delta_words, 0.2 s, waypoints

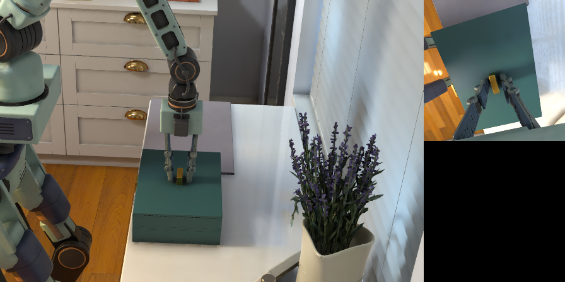R -27 909 1391, 0 100 0, 100 0 0, 30. Base. Camera 1015, 3 51 86, 100 -5 0

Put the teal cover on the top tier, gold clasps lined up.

R up 1 tipaway 0 open 40
